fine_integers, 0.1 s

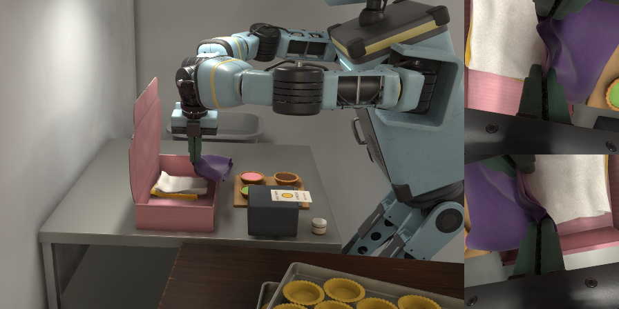R 561 123 102, 1 25 -97, 100 -2 1, 2. L 557 192 103, 0 -12 -99, -100 2 0, 3. Base. Camera 458 1451 580, 0 -94 -35, -100 -1 3
56112,12295,10214,-21046,-20721,-2762,240,55694,19179,10333,21317,-21848,1363,288,0,0,0

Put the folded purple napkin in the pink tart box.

57002,12325,9114,-21137,-20884,-3049,498,56690,19230,9333,21399,-21951,1556,0,-1,1,1
